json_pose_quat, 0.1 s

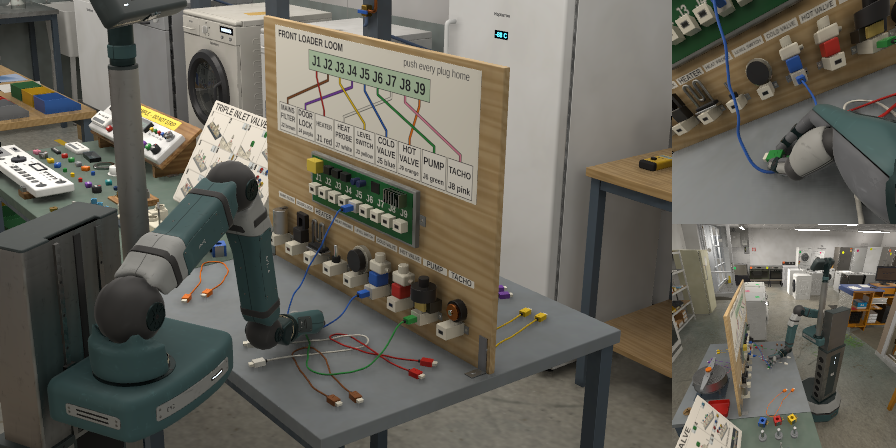R 19 639 12, -58 69 -42, 76 65 0, 5, tips 16 31 125, 16 58 126, 6 44 67. Base. Camera 1094 -1211 995, -44 83 -33, 88 47 -1
{"arm": {"position": [0.019, 0.639, 0.012], "rotation": [0.487, -0.355, -0.765, -0.226], "gripper": 0.005, "thumb": [0.016, 0.031, 0.125], "index": [0.016, 0.058, 0.126], "middle": [0.006, 0.044, 0.067]}, "base": [0.000, 0.000, 0.000]}

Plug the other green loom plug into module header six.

{"arm": {"position": [0.023, 0.620, 0.022], "rotation": [0.485, -0.358, -0.764, -0.228], "gripper": 0.000, "thumb": [0.017, 0.051, 0.118], "index": [0.019, 0.038, 0.118], "middle": [0.006, 0.044, 0.064]}}
